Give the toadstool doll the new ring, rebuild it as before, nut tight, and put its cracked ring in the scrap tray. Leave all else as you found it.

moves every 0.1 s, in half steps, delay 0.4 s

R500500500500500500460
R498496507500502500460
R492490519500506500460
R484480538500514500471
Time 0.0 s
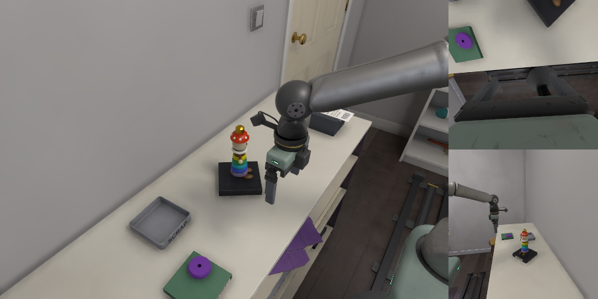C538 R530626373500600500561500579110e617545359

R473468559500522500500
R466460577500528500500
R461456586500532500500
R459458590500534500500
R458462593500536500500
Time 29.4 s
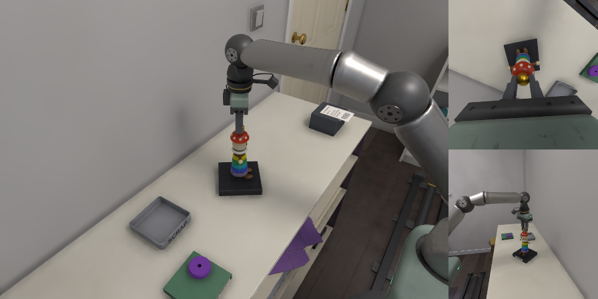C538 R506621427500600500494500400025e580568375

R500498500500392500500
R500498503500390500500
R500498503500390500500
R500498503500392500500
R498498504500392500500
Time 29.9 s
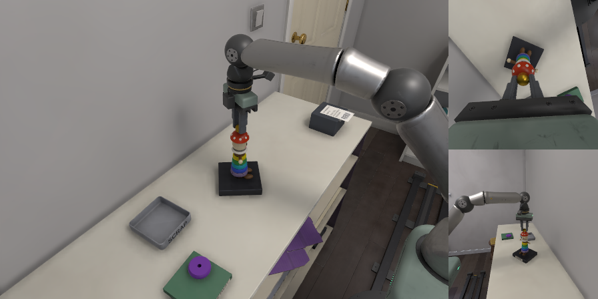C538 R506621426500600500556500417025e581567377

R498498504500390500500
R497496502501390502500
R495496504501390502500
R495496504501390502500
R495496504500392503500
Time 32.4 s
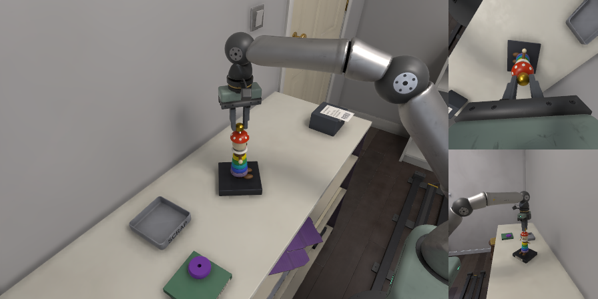C538 R506620427500600500403500478025e590568394

R529498498500528500500
R555496495500522500500
R575496492500528500500
R590494488500532500500
R591498490499534498500
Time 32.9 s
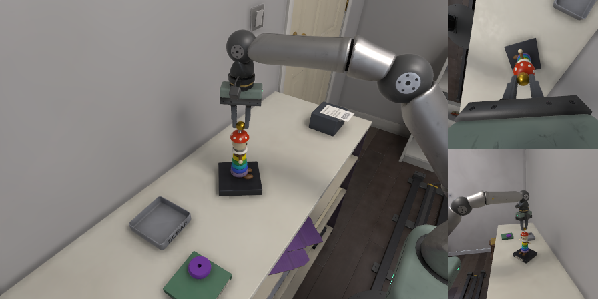C538 R508618426500600500401500516025e590567392

R579510491499534498500
R562528495500532500500
R542554495500532500500
R526574498500534500500
R513592500499534498500
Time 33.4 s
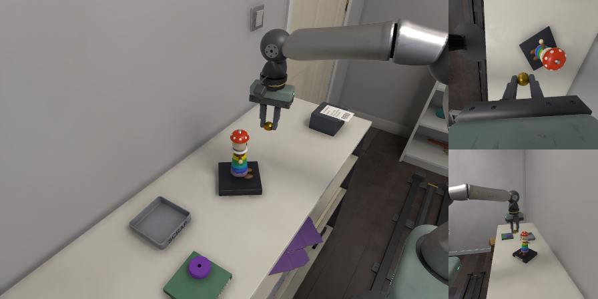C538 R529618424500600500410500543025e608553385

R504602499500534500500
R500608500500536500500
R499606498500534500500
R498604501500534500500
R500596500500532500500e469524529
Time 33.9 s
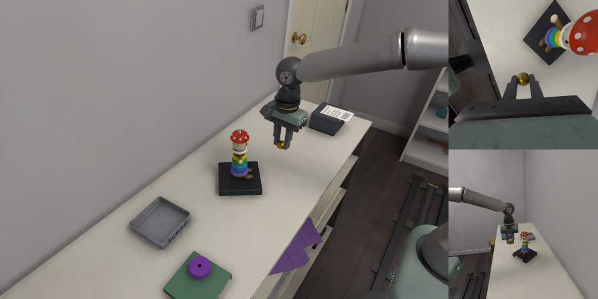C538 R538634423500600500426500567025e613550381

R500576500500526500500
R500554500500518500500
R499534498
R500520500501502502500
R500510500
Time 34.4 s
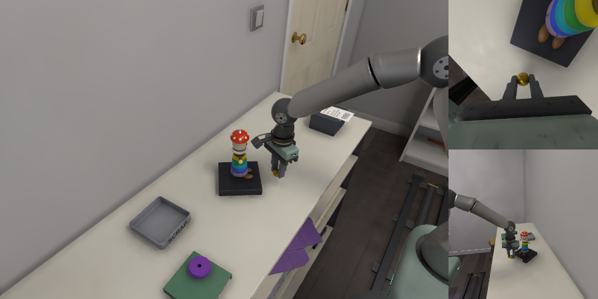C538 R538665423500600500454500589025e605556388

R500504500500500500519
hold
hold
hold
hold
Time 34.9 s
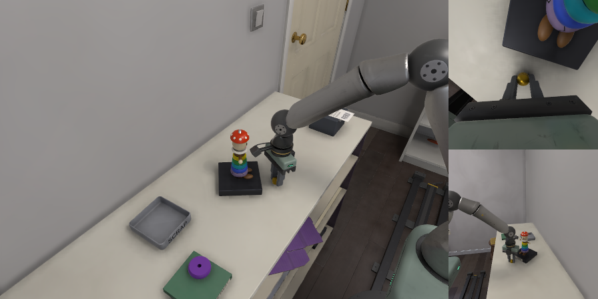C538 R537673423500600500459500591030e601559390

hold
R500490500502506509500
R500478500502512519500
R498468501501514527500
R496466501501516530500
R490468500499518531500
R483472501497518532536
R475478504497518532500
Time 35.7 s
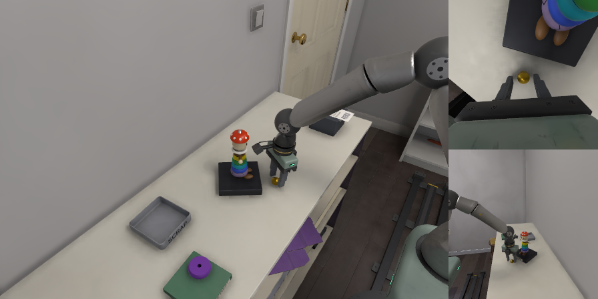C538 R537670423493600501463496593044e605556389

R472482504497518532500
R467486503496516534500
R467486503494516535500
R467486503493516533500
R465486504493514533500
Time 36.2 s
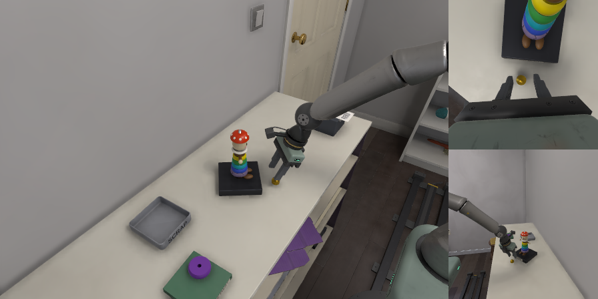C538 R534662424464593504481489598044e616551386

R465488504490514533500
R468486505490512533500
R471484502492510529500
R475486504494508525500
R484492499497504515500
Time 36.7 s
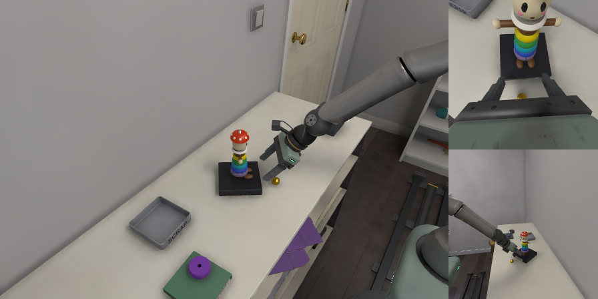C538 R524659424438578507500491600080e625553397

hold
R499500496498500501500
hold
hold
hold
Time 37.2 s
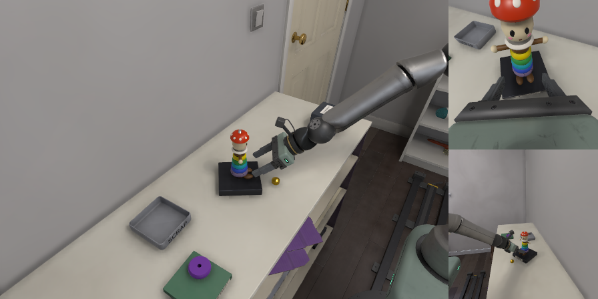C538 R518655426422562508510499599080e637566417

R487502503
R471504505
R452508504
R444508506
R451508505
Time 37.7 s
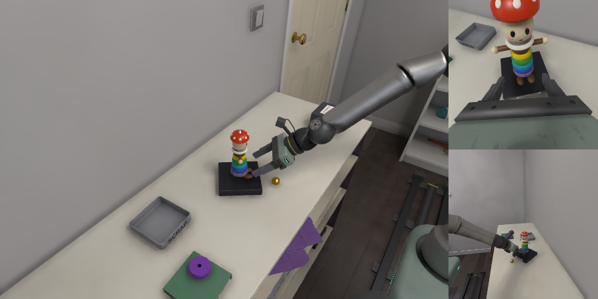C538 R518655425422562508510500599080e637566418

R467504503
R484502502
hold
hold
R500500500500500500463
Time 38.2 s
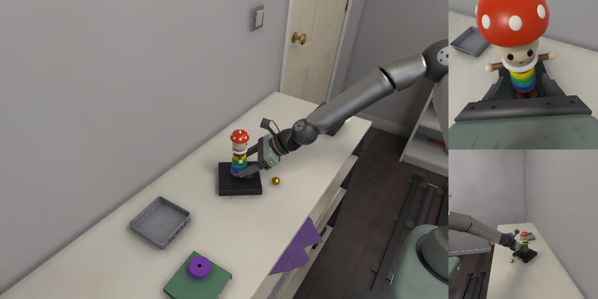C538 R506657427422562508510500599080e626568418

hold
hold
hold
hold
hold
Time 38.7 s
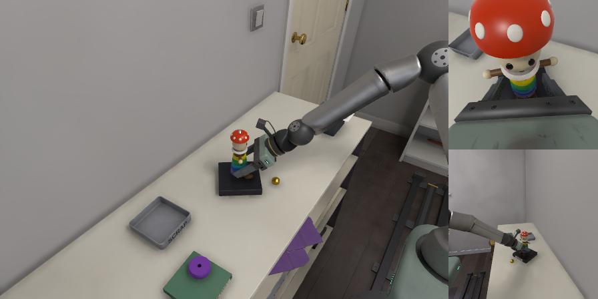C538 R504657427422562508510500599080e624569418

R500490500
R500478500
R500458500
R500440500
R500422500
R500412500
R499404498
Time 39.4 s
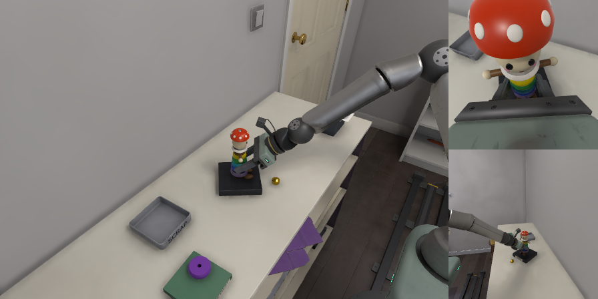C538 R504655427422562508510500599052e624567416

R500404500
R500412500
R498424501
R499440506
R501454512
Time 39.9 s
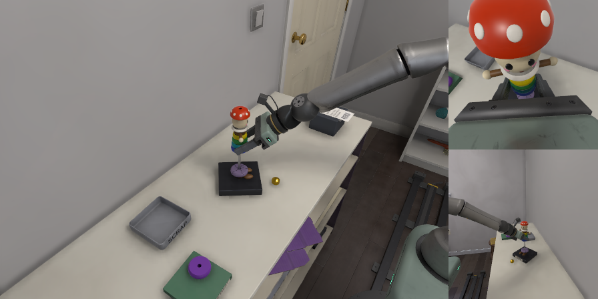C538 R504634427422562508510500599052e625554399

R504468528
R505478549e496506511
R507492571
R508504582
R512520587
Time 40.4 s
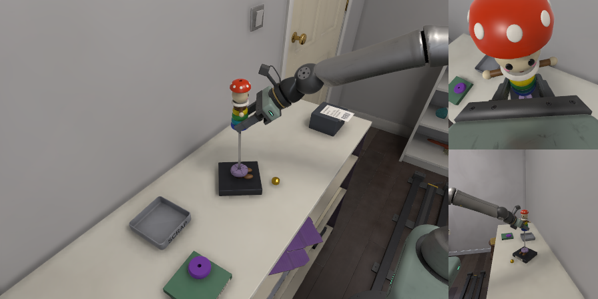C538 R504615428422562508510500599052e626548386

R509534579
R506552566
R507568558
R507580545
R504586535
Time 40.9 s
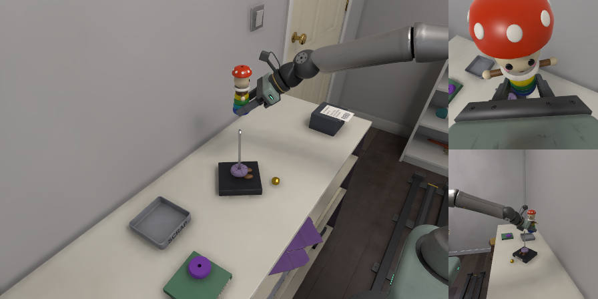C538 R506615447422562508510500599052e625553395

R503590523
R502592516
R502594509
R502592506
R501586502
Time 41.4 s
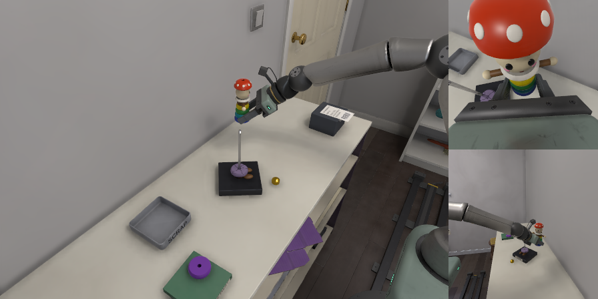C538 R507632461422562508510500600052e624563412

R501576502
R500560500
R502544499
R502526499
R500516500
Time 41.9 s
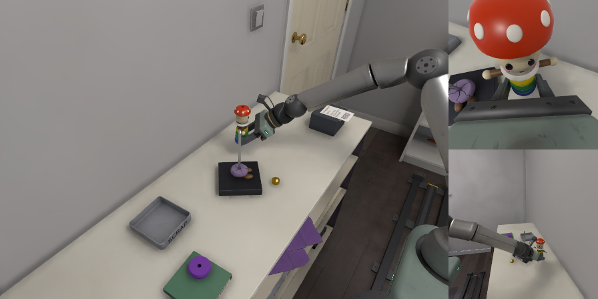C538 R508660464422562508510500599052e624578427

R500508500
R500504500500500500528
hold
hold
hold
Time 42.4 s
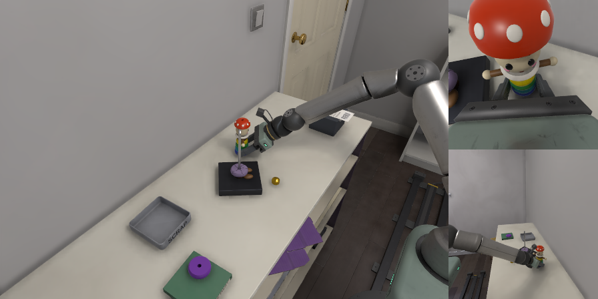C538 R508671464422562508510500599052e625586433

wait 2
R509492498
R520484497
R538470496
R550458496
R552456492
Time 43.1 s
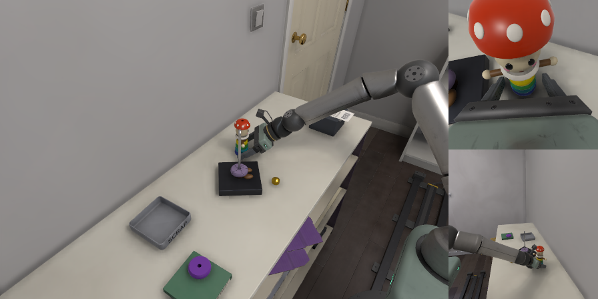C538 R507671464422562508510500599080e625586433

R544462488
R527470476
R512476460
R495482435
R483486417
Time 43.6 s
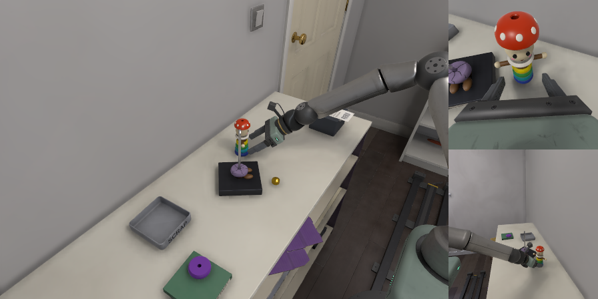C538 R518663463422562508510500599080e635579429

R473488407
R469492408
R471494414
R474494424
R482494448
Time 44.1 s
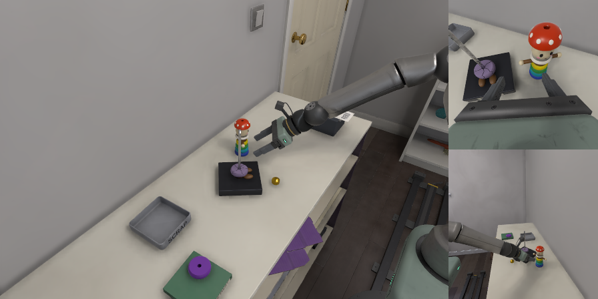C538 R520656449422562508510500599080e639571423

R490498467
R496500485
Re502504506
hold
hold
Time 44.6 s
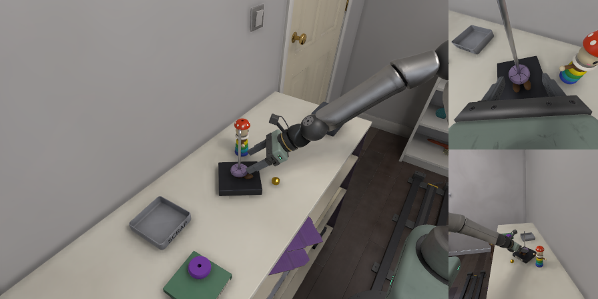C538 R513655428422562508510500599080e633566418

hold
R493506501
R484514502
R471524502
R465530504
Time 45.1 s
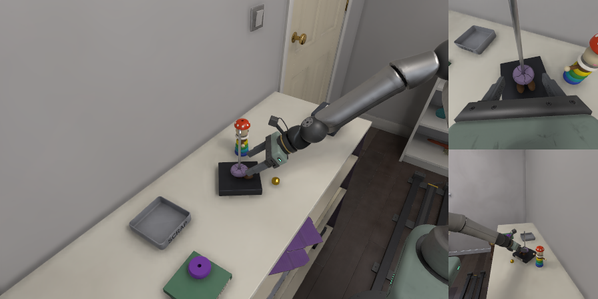C538 R513655426422562508510500599080e633567418

R470526503
R480516503
R490508500
hold
hold
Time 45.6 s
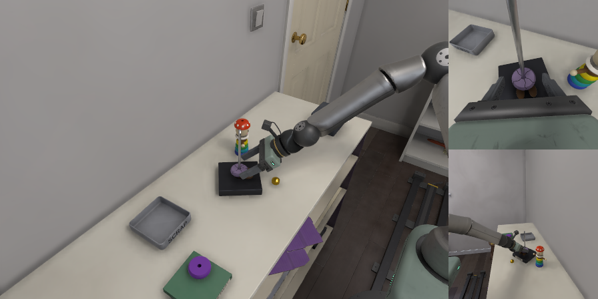C538 R507659426422562508510500599080e627571421

R500500500500500500466
hold
hold
hold
hold
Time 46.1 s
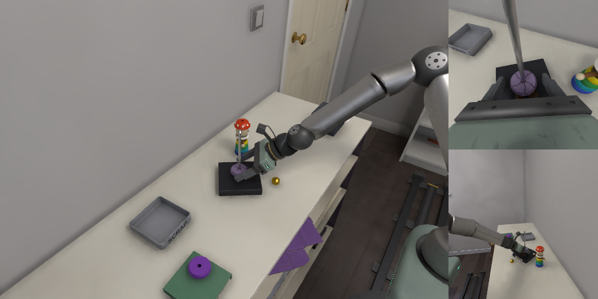C538 R504662427422562508510500599080e624573423

hold
R500486500
R500470500
R500446500
R500424500
R499404498
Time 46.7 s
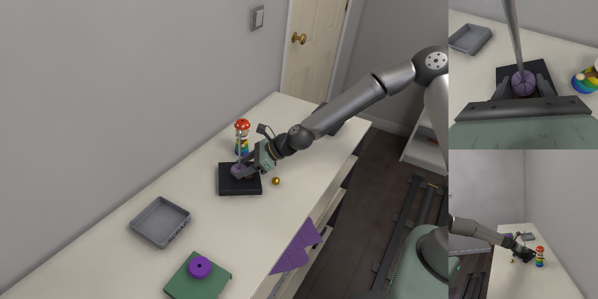C538 R504662427422562508510500599056e624573423

R500398500
R500394500
R500396500
R500406500
R497420500
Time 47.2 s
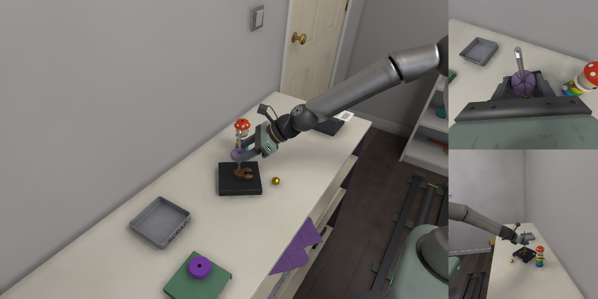C538 R504642427422562508510500599056e625560408

R488442491
R474460482501502502500
R451478467501506502500
R432490454500508500500
R419500444500508500500
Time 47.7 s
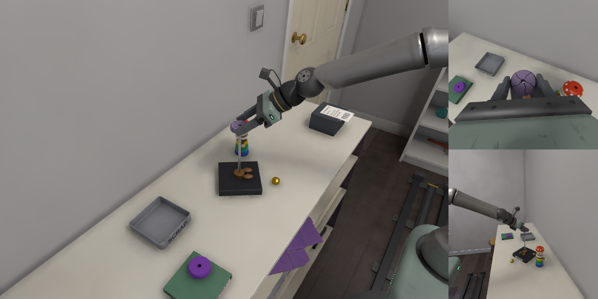C538 R504617426422562508510500599056e625548385

R416504441500508500500
R415510439500508500500
R414514438500508500500
R415520439500508500500
R418526440501508502500
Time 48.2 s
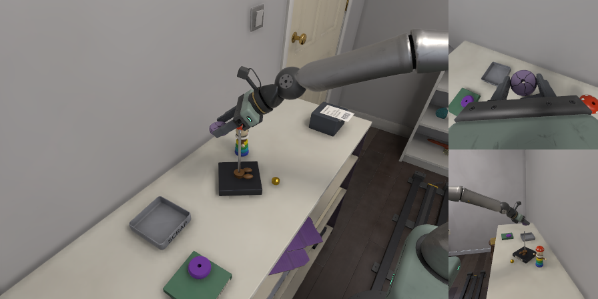C538 R487613415422562512516500599056e616548379

R421538440501508502500
R423546443500508500500
R430556448500506500500
R437568455500506500500
R446580463
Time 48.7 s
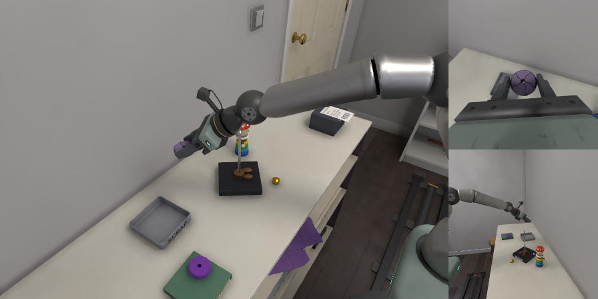C538 R464618399423562518523500597056e595555367

R455588469501504502500
R470596478
R479600483500502500500
R491602495
R498596497
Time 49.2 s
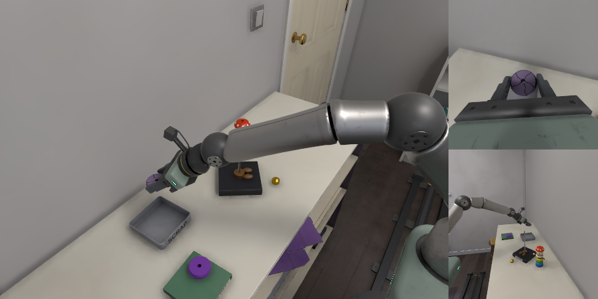C538 R447637387425562522528500596056e575569355

R502576499
R500554500
R500534500
R500520500
R500508500
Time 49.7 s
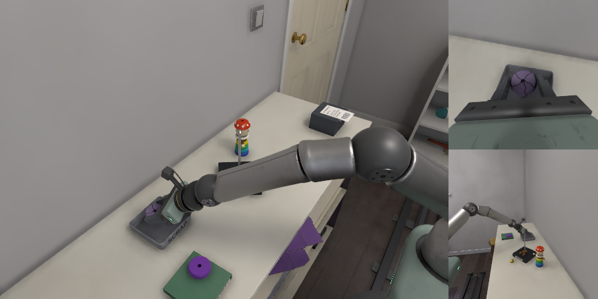C538 R443664384425562524530500595056e564582350

R500504500500500500512
hold
hold
hold
hold
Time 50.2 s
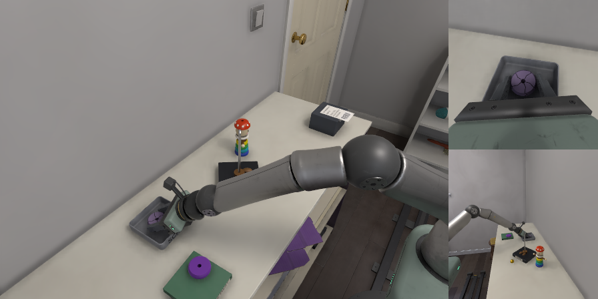C538 R443670384425562524530500595057e561587350

hold
R500486500
R500470500
R502452499
R504442495
R516446482500496500500
R533462467500490500516
R554478448500486500500
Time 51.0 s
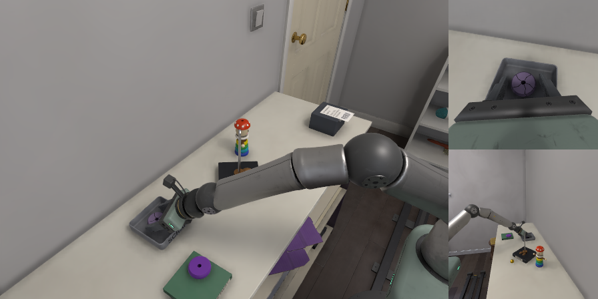C538 R443667384425562524530500595068e562585350

R570492433500482500500
R577500423500480500500
R578502424500480500500
R578504421499480498500
R578504424499480498500
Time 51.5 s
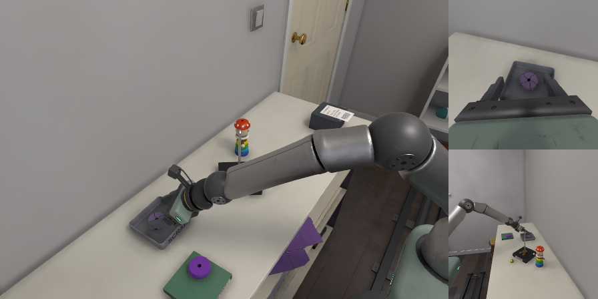C538 R450656377423562519524500597084e571573349

R572504429500480500500
R563502438500484500500
R545502457499488498500
R526502475499492498500
R511502489
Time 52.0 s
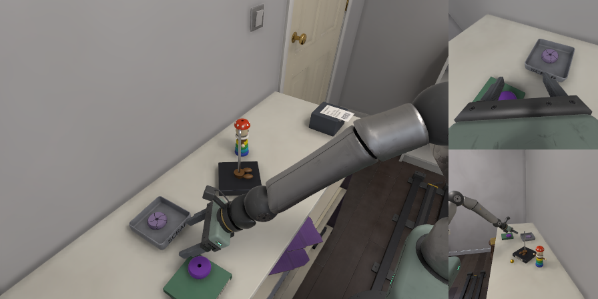C538 R472656355421561504505500600084e586560349

R505500494
hold
hold
hold
R494510499
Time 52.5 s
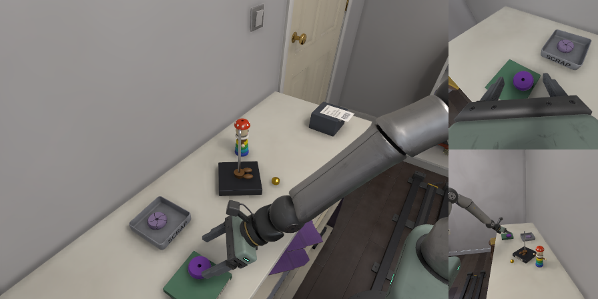C538 R482656345421562496495500600084e592556349

R486520498
R476534498
R473544498
R482540499
R492526499
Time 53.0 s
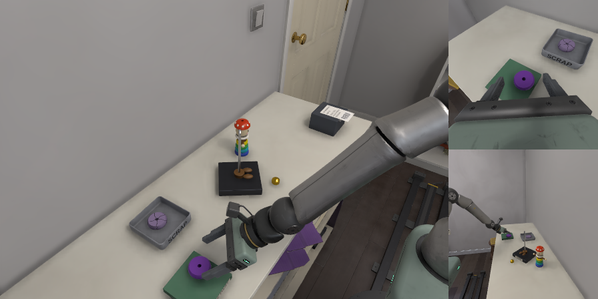C538 R482658345422562496495500600084e591556349

R497512500
hold
R500500500
R500500500500500500462
hold
